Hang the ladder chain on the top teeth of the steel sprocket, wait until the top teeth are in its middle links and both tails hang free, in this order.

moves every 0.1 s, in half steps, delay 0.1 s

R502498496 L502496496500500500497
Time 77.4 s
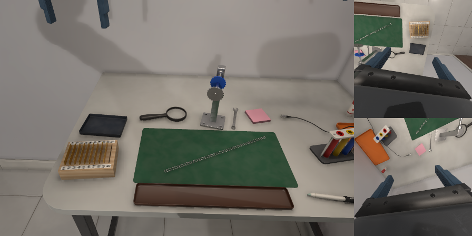C539 R600538431500600500402500518110e650504314 L448543379500600500402500518110e399515265

L507502496500502500500
L514512496500504500493
L529532493500510500500
L546552489500518500492
L558568486500524500500
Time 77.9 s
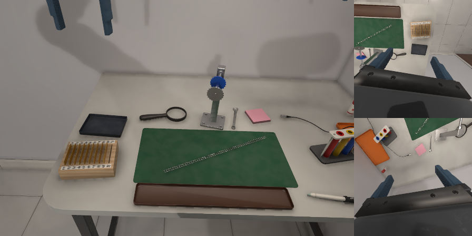C539 R600538431500600500402500518110e650504315 L452548379500600500403500523092e399516266

L562576485500526500491
L565580486500526500500
L565582486502526499491
L564582484502528499500
L564584484500528500492
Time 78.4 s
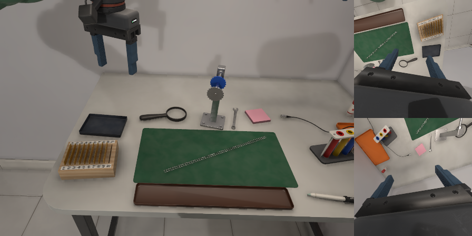C539 R600538431500600500402500518110e650504315 L468569376500600500411500545074e397521270

L564586484500528500500
L561584487499526498491
L558586486501526497500
L556588487502526499491
L556588487502526499500
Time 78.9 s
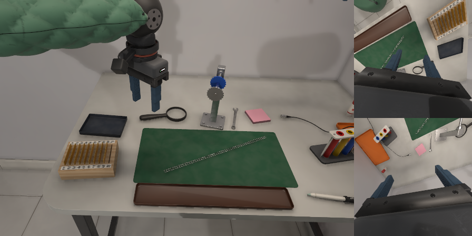C539 R600538431500600500402500518110e650504315 L483593373500600500424500565048e398524278

L554592488500528500496
L552594488500528500500
L547594488500528500500
L541594490501526497500
L535594491501526497500
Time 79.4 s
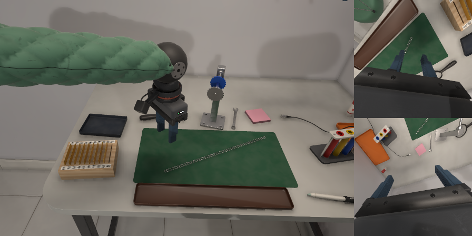C539 R600538431500600500402500518110e650504314 L496617371499600500443500582044e403525290

R501496494 L526586492502524499500e521526558
L520574494500520500500e520524552
L511552495500514500500
L505532497502510499500
L501516497
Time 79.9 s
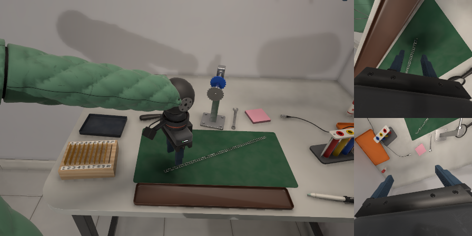C539 R600538431500600500402500518110e650504314 L501637370500600500458500591044e407530301

hold
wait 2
L502496499
hold
hold
L502492496
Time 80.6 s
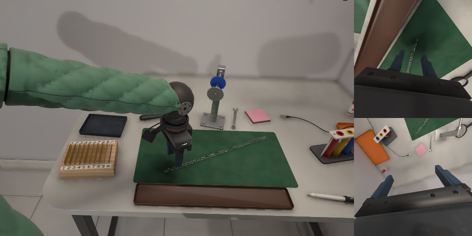C539 R600538431500600500402500518110e650504314 L501639370501600500459500591044e407531302

hold
hold
hold
L512504504500500500494
L523512509498500501481
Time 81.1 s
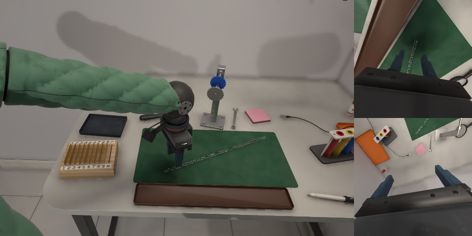C539 R600538430500600500402500518110e650504314 L501638370501600500459500591044e407531301

L533526514
L536540515500500500477
L528542510
L516538506500502500500
L506524501
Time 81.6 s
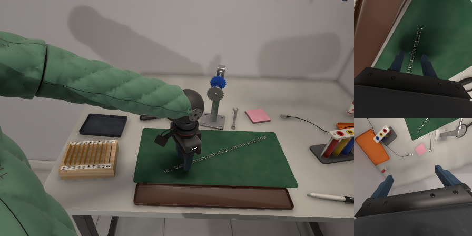C539 R600538431500600500402500518110e650504314 L508647373500600499459501591044e416529311

L503514498
hold
hold
hold
L502500499500500500500
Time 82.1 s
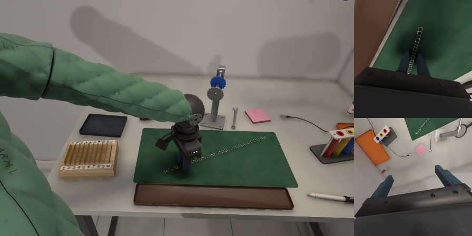C539 R600538430500600500402500518110e650503314 L509650374500600500459500591021e417530314

hold
hold
L503500498500500500497
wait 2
L502500499500500500497
hold
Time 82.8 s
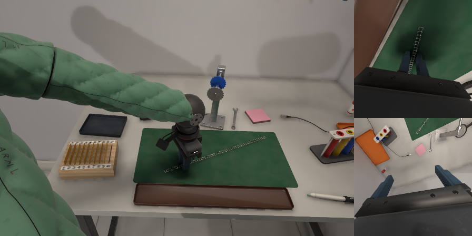C539 R600538430500600500402500518110e650504314 L509650374500600500459500591018e418530314

L501500497500500500497
hold
L501500497500500500497
hold
hold
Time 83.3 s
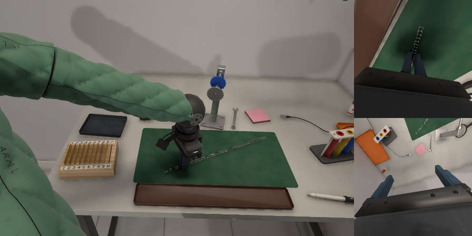C539 R600538431500600500402500518110e650504314 L509650374500600500459500591009e418530314

L501494497
L499482496
L498458494500500500496
L500432493500502500508
L501414494
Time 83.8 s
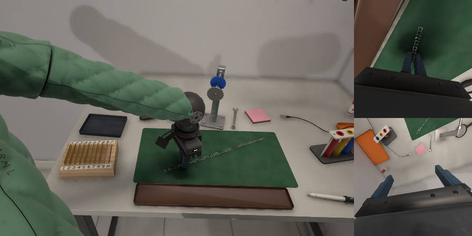C539 R600538431500600500402500518110e650504314 L508647373500600499459500591009e417529312

L503404498500504500500
L504402502500504500500
L505402504500506500500
L513398508500506500500e508478490
L523400509500506500500e517476501
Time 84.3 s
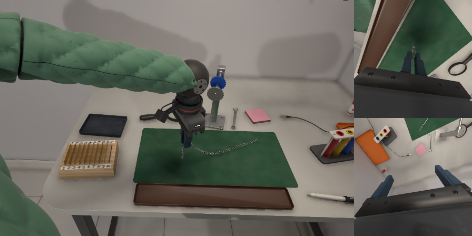C539 R600538430500600500402500518110e650504314 L509623374500600500463500593009e414522303

L534400511501506502500
L543400515501506502500
L553402518500506500500
L555404521500506500500
L553408525500508500500
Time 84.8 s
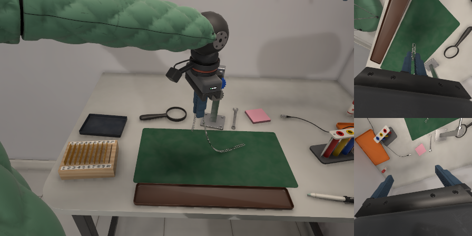C539 R600538430500600500402500518110e650504314 L518598378500600500468500595009e420512302

L550416525500508500500
L543428522500506500500
L537438516500504500500
L529450512500504500500e528500527
L523458506502504499500e510520534
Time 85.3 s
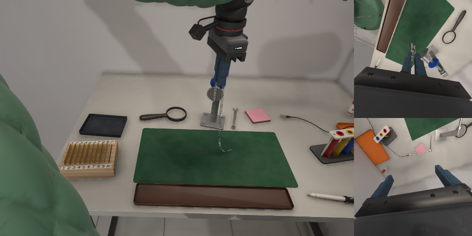C539 R600538431500600500402500518110e650503314 L529578384500600500473500596009e432503305

L515470505502504499500e504526531
L510480501e508514523
L508488497
hold
hold
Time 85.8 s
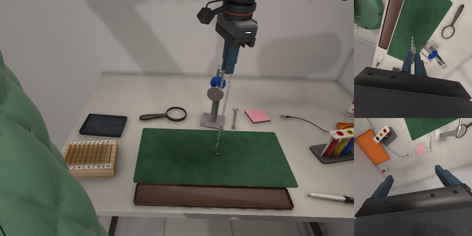C539 R600538431500600500402500518110e650503314 L533572386500600500476500597009e432505308

hold
hold
hold
hold
hold
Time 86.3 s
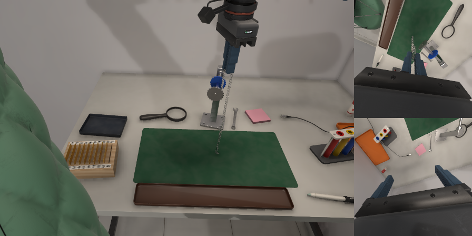C539 R600538431500600500402500518110e650503314 L533572386500600500476500597009e433505308

hold
L502492499
L502488499
L503482501500504500500
L503476501500508500500
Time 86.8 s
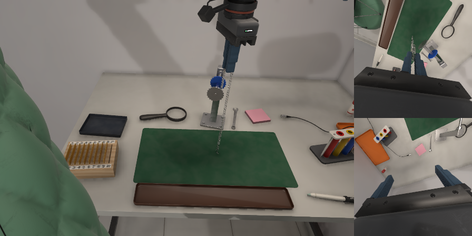C539 R600538430500600500402500518110e650503314 L533571386500600500476500597009e433505308

L502472503500512500500
L503468505500518500500
L503468508500522500500
L504468509501522502500
L504470509501522502500
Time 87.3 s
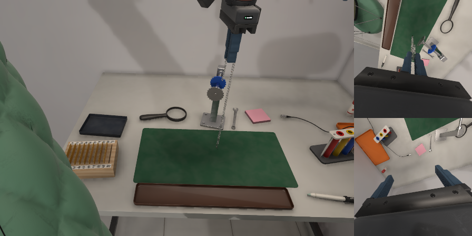C539 R600538430500600500402500518110e650503314 L533564387501600500488500599009e434505309

L505470511500524500500
L505474511500522500500
L504478509500522500500
L504482509500524500500
L501486509500524500500
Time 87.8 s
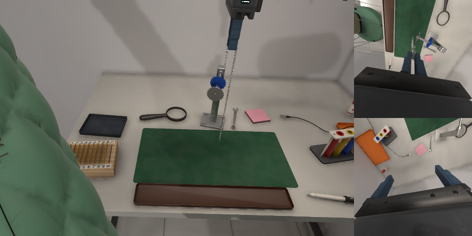C539 R600538430500600500402500518110e650503314 L534558391500600500508500600009e435505310

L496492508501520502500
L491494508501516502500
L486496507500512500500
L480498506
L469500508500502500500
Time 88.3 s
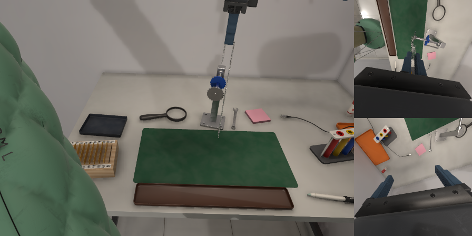C539 R600538430500600500402500518110e650503314 L532557394500600500525500597009e435507312

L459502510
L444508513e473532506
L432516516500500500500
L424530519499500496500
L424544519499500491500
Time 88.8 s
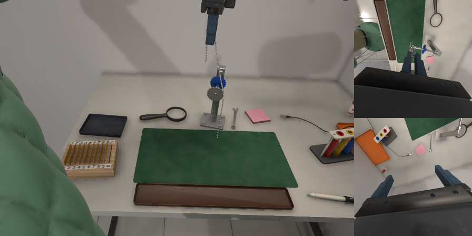C539 R600538430500600500402500518110e650503314 L520559397500600500526500597009e427512310

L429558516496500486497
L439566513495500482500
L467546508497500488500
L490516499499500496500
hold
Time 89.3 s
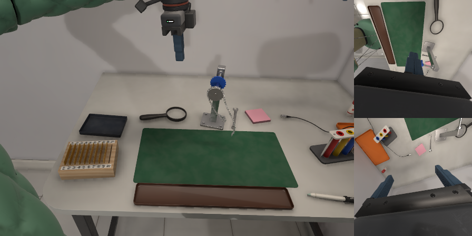C539 R600538431500600500402500518110e650503314 L503574402512599497526500597000e414526307

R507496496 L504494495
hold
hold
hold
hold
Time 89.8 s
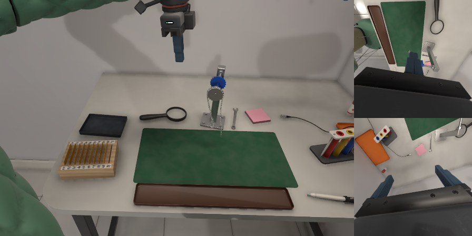C539 R600538431500600500402500518110e650503314 L503574402512599497526500597000e414526307

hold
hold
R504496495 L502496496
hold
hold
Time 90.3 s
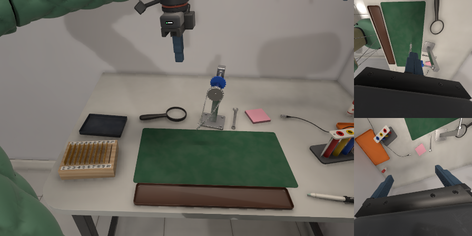C539 R600538431500600500402500518110e650503314 L503574402512599497526500597000e414526307

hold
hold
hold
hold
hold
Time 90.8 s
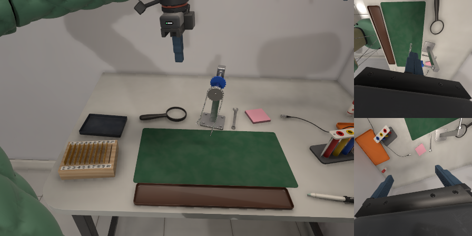C539 R600538431500600500402500518110e650503314 L503574402512599497526500597000e414526307

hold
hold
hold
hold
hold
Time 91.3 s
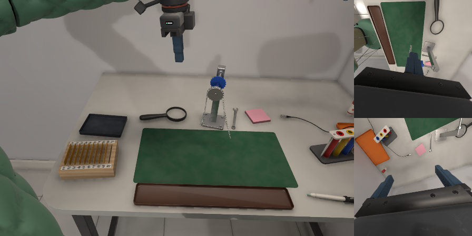C539 R600538431500600500402500518110e650503314 L503574402512599497526500597000e414526307

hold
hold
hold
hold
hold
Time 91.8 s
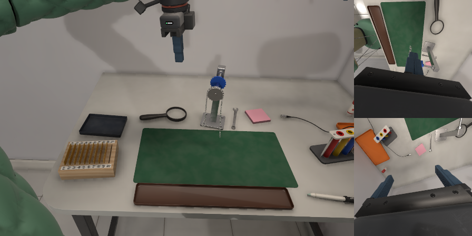C539 R600538431500600500402500518110e650503314 L503574402512599497526500597000e414526307

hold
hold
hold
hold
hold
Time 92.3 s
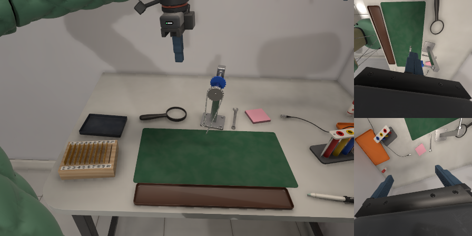C539 R600538431500600500402500518110e650503314 L503574402512599497526500597000e414526307

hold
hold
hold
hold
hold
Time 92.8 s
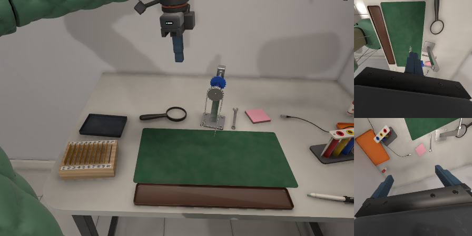C539 R600538431500600500402500518110e650503314 L503574402512599497526500597000e414526307

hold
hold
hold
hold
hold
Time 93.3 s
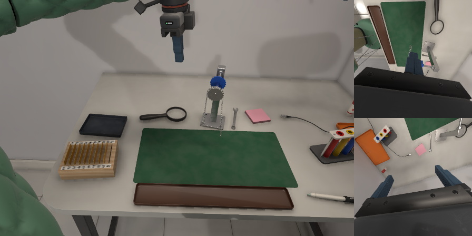C539 R600538431500600500402500518110e650503314 L503574402512599497526500597000e414526307

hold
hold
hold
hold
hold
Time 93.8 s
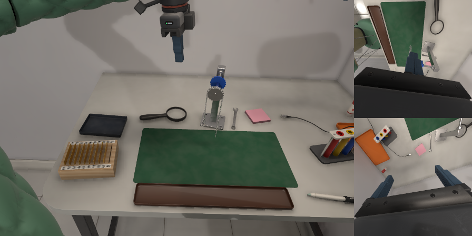C539 R600538431500600500402500518110e650503314 L503574402512599497526500597000e414526307

hold
L503504493501498497540
L505516489500494493540
L506534484500488486540
L506548480501482480530
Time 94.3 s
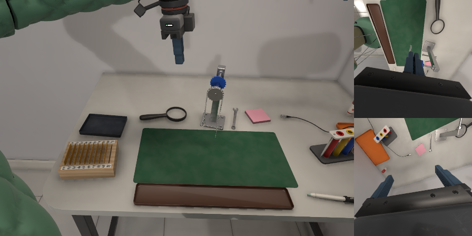C539 R600538431500600500402500518110e650503314 L503575401514599497524499597014e412527306

L511560476502478477500
L513566477502478475500
L516568477501476473500
L517568479500476471500
L522566483501476473500
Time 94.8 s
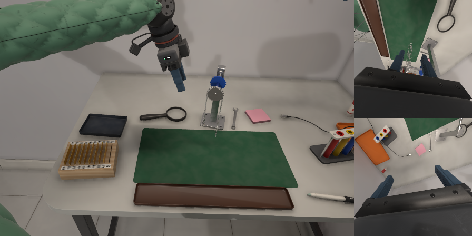C539 R600538430500600500402500518110e650503314 L506592396534594503505495600044e402540301

L526566485501478473500
L531568489501476473500e479556497
L533564492501476473500
L537562497501476473500
L540556503501478473500
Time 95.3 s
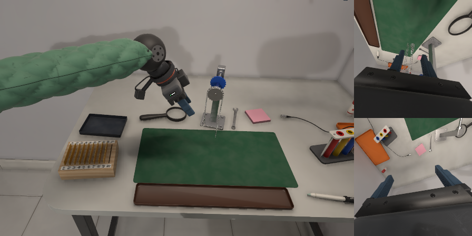C539 R600538431500600500402500518110e650503314 L513610393554583513482496598044e394554296

L538546506502482477500
L533534507501486483500
L525522505501490487500
L517512503502492492500e511498517
L507502500e508496512
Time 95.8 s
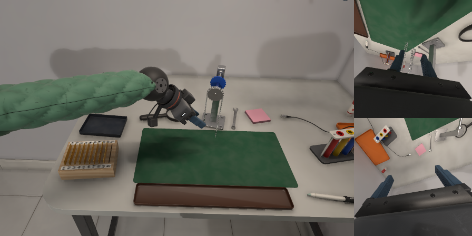C539 R600538431500600500402500518110e650503314 L521621395566572523468500595044e394559298

Le508496512
hold
hold
L502498499500504500478
R502498496 L500498500499510498500
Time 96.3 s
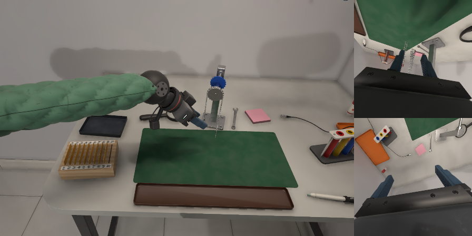C539 R600538430500600500402500518110e650503314 L522622396566571524466500594044e394558298

L496502501501520497500e510508519
L494504502501528497500
L495504503499534496500e516512532
L495504503500538493500e522506538
L498506504501540494500
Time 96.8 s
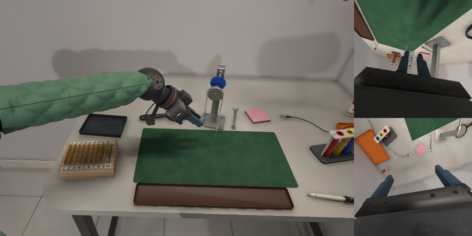C539 R600538430500600500402500518110e650503314 L521623397571569511484501599022e395560301

L499506503501540494500e532502548
L503506501499538496500
L508506497499536496500
L513504494499530496500e536496548
L513500494501524497500e534486540
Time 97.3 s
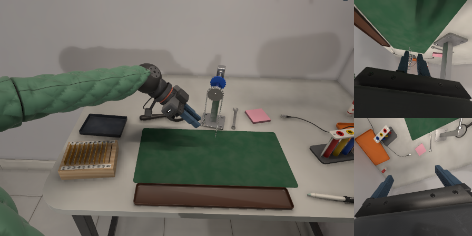C539 R600538431500600500402500518110e650503314 L521626398574566485519501598022e401561310

L510496493502518499500e529486533
L506498494500512500500e522496526
Le515502519
hold
hold
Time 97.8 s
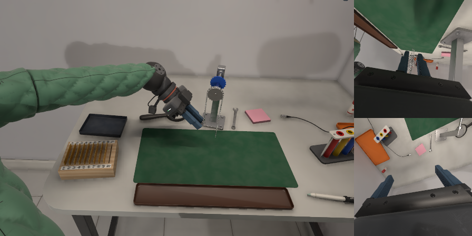C539 R600538430500600500402500518110e651503314 L522627397572564475533500594022e405558315

hold
L502496496500500500497
hold
L503496498
L503496498500500500497
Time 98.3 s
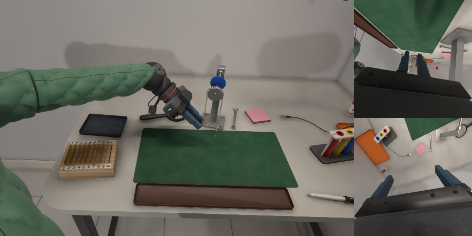C539 R600538430500600500402500518110e651503314 L523627397572564475533500594019e405558315

hold
L501496497500500500497
hold
L501496497500500500497
hold
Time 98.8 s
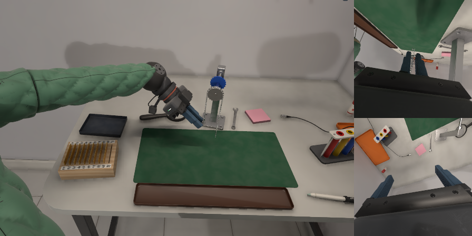C539 R600538430500600500402500518110e650503314 L523626397572564475533500594013e405558315

L501496497500500500497
hold
L501496497501500502497
L496492501
L487486502
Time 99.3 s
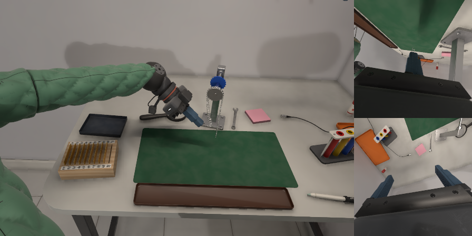C539 R600538430500600500402500518110e650503314 L522626397572564475533500594000e405558315

L474486505
L464488507
L468492506
L479494504
L491496501500500500500
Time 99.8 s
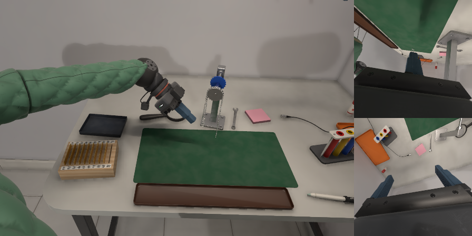C539 R600538430500600500402500518110e650503314 L516624399572564475533500594000e403558312

hold
hold
hold
hold
hold
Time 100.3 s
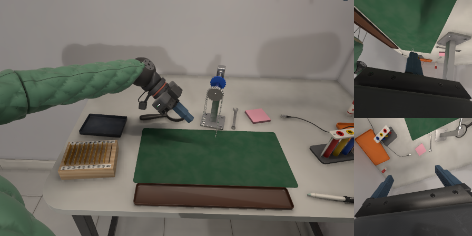C539 R600538430500600500402500518110e651503314 L514624399572564475533500594000e403559312

L502496496500500500519
hold
hold
hold
hold
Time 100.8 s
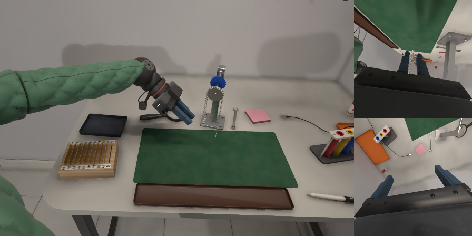C539 R600538430500600500402500518110e651503314 L515624399572564475533500594019e403559312

hold
L507498496500502500500
L517500493502508499500
L529502490501514497500
L542504487499518498500
L539506486499518498500
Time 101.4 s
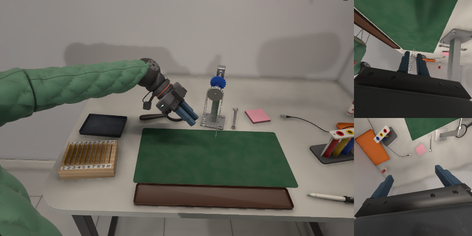C539 R600538430500600500402500518110e651503314 L519625398571563470539500592019e405559314

L528502489500514500500
L516500492502508499500
hold
hold
hold
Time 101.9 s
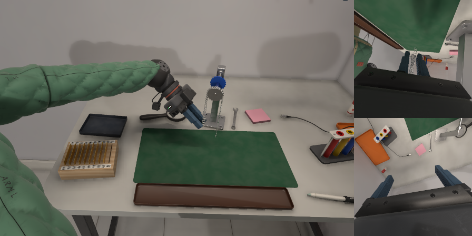C539 R600538430500600500402500518110e650503314 L523626396569563464547499588019e409558319

hold
L503494498499496498500
L505488497499490498497
L508480495498480497500
L511474495498470497500
